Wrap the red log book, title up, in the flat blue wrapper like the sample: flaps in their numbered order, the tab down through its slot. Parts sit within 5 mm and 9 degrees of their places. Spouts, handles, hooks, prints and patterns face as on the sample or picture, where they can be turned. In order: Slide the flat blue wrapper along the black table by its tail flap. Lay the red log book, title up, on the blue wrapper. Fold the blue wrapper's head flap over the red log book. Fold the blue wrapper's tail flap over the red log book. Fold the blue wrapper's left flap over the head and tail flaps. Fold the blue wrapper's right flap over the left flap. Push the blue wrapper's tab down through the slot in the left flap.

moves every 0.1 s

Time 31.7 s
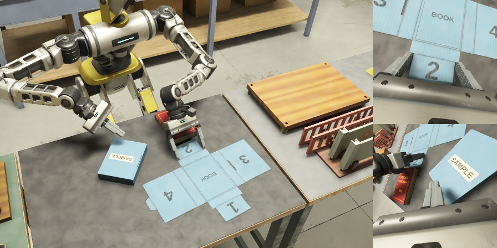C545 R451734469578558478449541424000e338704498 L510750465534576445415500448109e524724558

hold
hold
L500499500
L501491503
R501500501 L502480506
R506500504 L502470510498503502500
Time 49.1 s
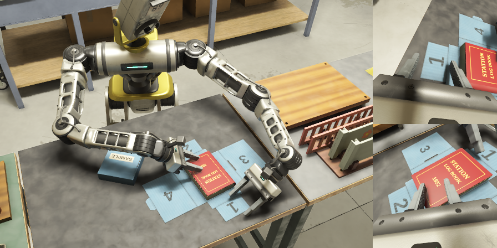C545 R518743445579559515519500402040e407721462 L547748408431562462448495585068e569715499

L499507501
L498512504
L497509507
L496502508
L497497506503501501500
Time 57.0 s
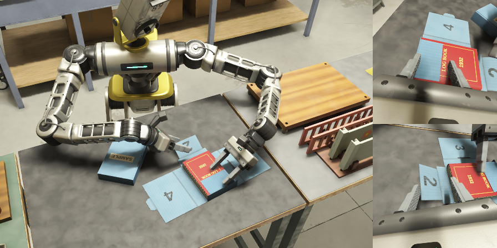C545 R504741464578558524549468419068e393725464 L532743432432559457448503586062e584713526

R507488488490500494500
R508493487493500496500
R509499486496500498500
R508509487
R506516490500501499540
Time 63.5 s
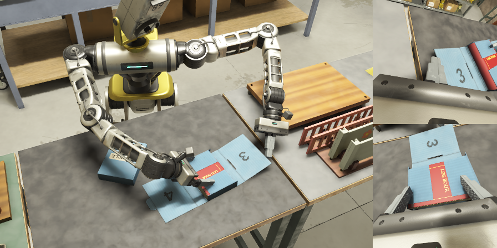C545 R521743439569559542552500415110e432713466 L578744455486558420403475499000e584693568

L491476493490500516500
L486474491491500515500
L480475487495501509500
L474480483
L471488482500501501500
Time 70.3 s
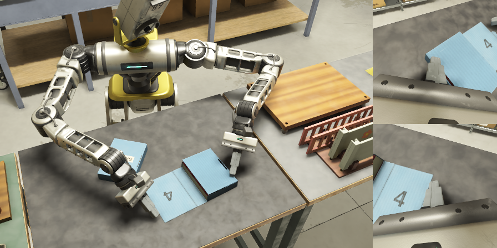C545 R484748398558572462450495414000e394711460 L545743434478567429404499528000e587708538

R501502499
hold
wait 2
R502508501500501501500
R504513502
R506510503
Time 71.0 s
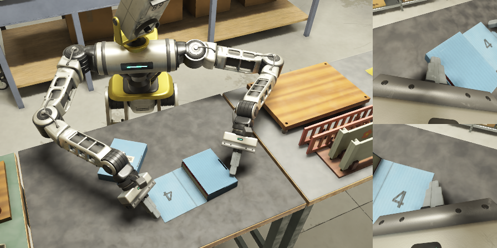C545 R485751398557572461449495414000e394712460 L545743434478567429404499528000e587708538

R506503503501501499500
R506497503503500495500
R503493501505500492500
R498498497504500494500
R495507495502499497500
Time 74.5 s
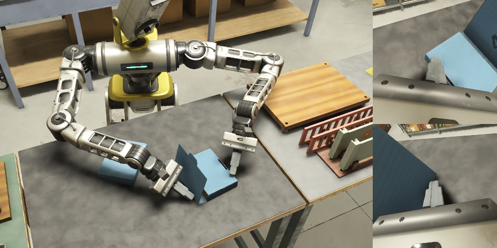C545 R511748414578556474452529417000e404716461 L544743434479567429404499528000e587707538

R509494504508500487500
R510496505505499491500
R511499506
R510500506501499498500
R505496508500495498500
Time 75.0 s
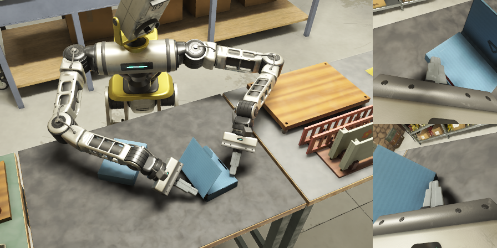C545 R515745417585549478457538418000e404720461 L545743434479567429404499528000e587707538

R496489510498491496540
R491490517497489494540
R491497526497488493540
R493501530497489494540
R494502529497490495535
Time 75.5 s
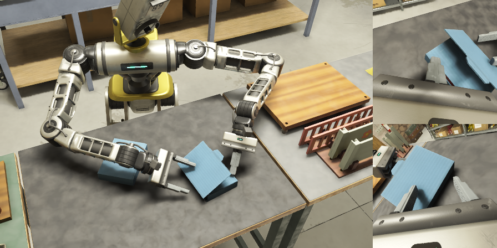C545 R511741430592538493478536409089e396726464 L545743434479567429404499528000e587707538

R497502518
R499501505
hold
hold
hold
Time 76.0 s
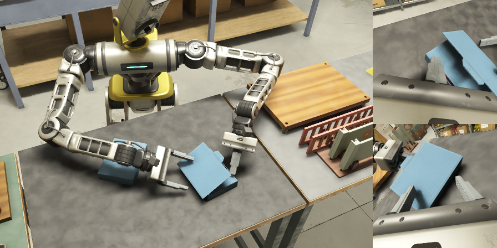C545 R510741433593537496482536408090e393728465 L544743434479567429404499528000e587707538

hold
R504502500500499501500 L499516501501497505500
R508503502 L500516501498494510500
R511500505 L500516502498493512500
R512497506 L500517502499493511500
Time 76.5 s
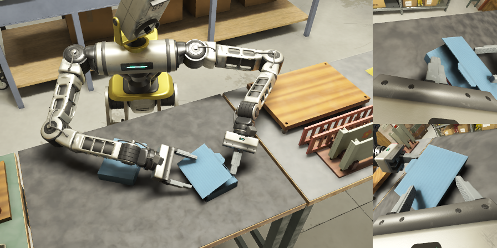C545 R513741435593537497482536408090e396728464 L545742434476558422403487521000e588706542

R514497507498500502500 L500517502501496507500
R514500507496500506500 L499516501
R510501504497500506500 L499515500
R503502500498500504500 L500512500504499500500
R500504499499500503500 L500506499504497501500
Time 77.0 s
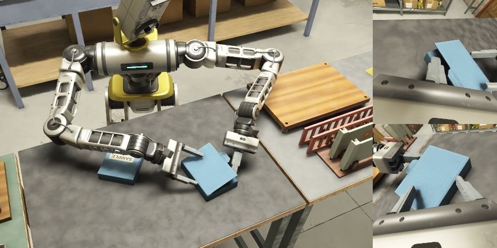C545 R517741437589544494479529407090e400722462 L545743434476557421403483518000e588706543

R498503498499500503500 L501501500503496502500
R498503498498500504500 L505496504502493503500
R498503499497500504500 L510492509501490504500
L509491515501488504500
L504492519502487503500
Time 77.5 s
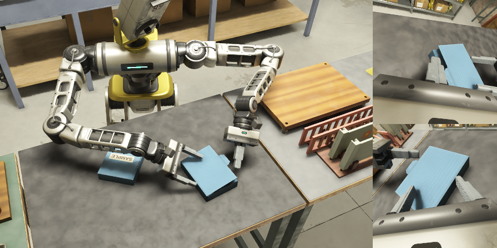C545 R517742437587549493478525406090e400720462 L548739439486558420403477500000e588704547

L499495518502488503500
L496497515502489504500
L494499512502491503500
L494499508502493501500
L496500504
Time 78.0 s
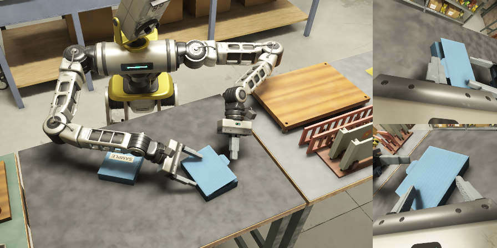C545 R517742437587549493478525406090e400720462 L546738446497561421405473483000e588702550

hold
hold
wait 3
R500499501 L500500501
hold
hold
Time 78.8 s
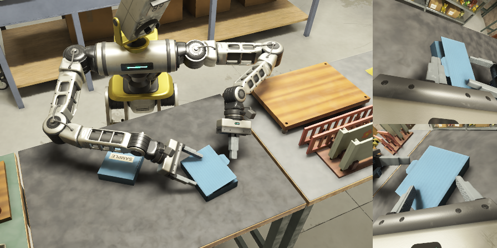C545 R517742437587549493478525406090e400720462 L546738447497561421405473483000e588702550

hold
R499501500501500500500 L496500497
R499501500501500499500 L492501495
L494505496
R500500500 L497508499
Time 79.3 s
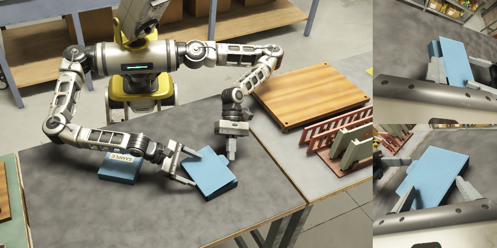C545 R516742437587548493478526406090e399720462 L544739445497561421405473482000e588703547

L497509499500500501500
L495508498
R501501502500499500500 L493506496499500501500
R502501502499499501500 L493504496499500502500
R502503502498499504500 L496502498498501504500
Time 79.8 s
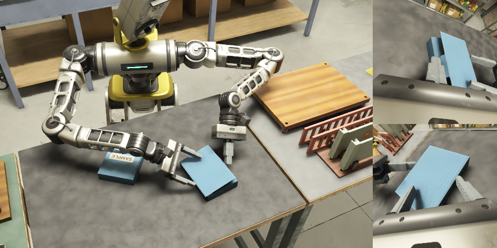C545 R516742436587548492478525406090e399720462 L542742444497560420406471482000e588705545

R501504502497499507500 L498500499497501506500
R501504501497500507500 L499500499496500507500
R501503500497500505500 L500500499496500507500
L499501500497500504500
hold
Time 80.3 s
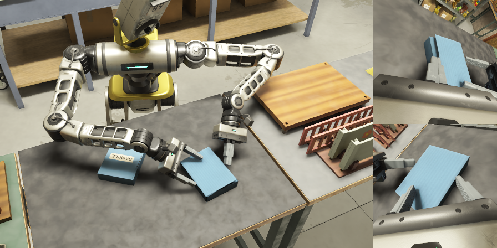C545 R516743437582556490476519405090e401716461 L541743444491554416409461484000e588704548

L502500502501500498500
L506502503503500495500
R501500501 L507508499504500493500
R502500501 L506513495504500493500
R503500502 L502512496503500496500
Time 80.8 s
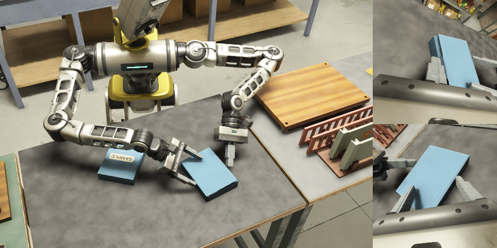C545 R517743437582556490476518405090e402716461 L543745444495558419407468483000e588705546

R503501502499500502500 L499505497
R503502502497499504500
R503503501496499506500 L499501499
R502504502496500508500e509486498
R502506502495500509500e511485498
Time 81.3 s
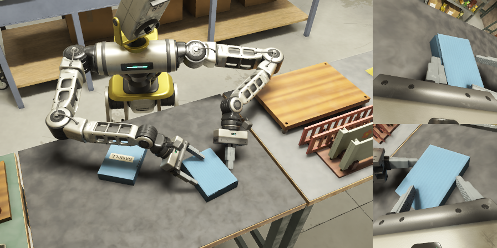C545 R518743438578562487475512404090e405711460 L543747443496559420406471483000e588706545

R502507501496499507500
hold
hold
R497499499 L502493501
R493490496 L507485504
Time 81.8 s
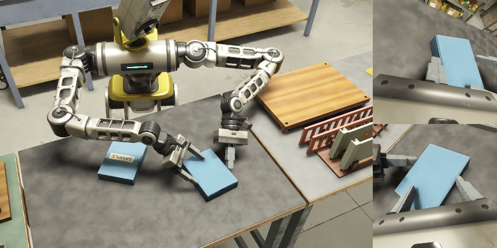C545 R518743438574566486475508404090e406709460 L544746443496560420406471483000e588706545

R487477492 L513475507
R483470490500500500520 L516470510500500500540
R481468489 L518468511500500500540
R481467488 L520468511500500500540
R483470489 L518471510500500500540
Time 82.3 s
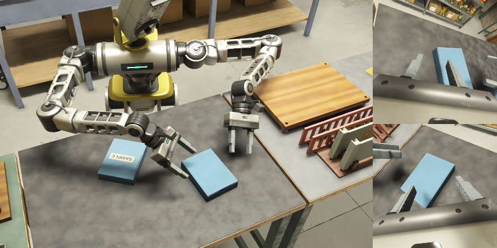C545 R509727432574566485475507404090e399702459 L553730448496560420406471483055e587697557

R486476491 L515476509500500500540
R489482493 L511482507501500500530
R492488495 L508487504
R496493497 L504494502e500502504
hold
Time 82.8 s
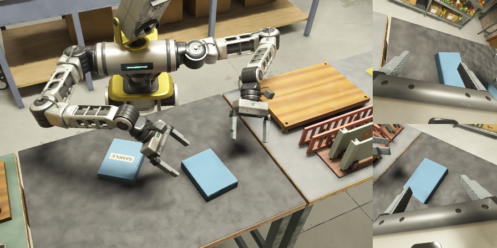C545 R503718429574566486475507404110e396698460 L558721452496560420406471483110e586694563

L500500500
hold
hold
hold
hold
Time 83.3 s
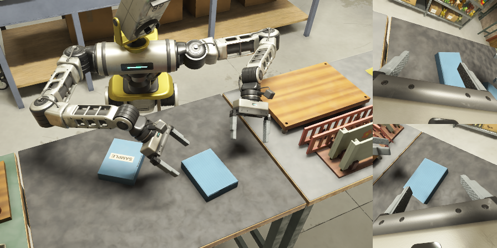C545 R503718429574566485475507404110e396698460 L558721452496560420406471483110e586694563

hold
hold
hold
hold
hold
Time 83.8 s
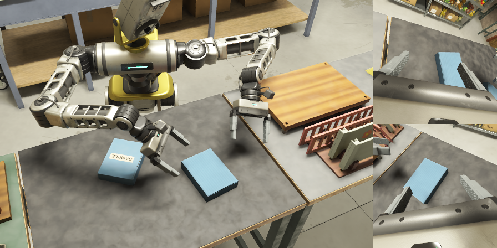C545 R503718429574566485475507404110e396698460 L558721452496560420406471483110e586694563

done
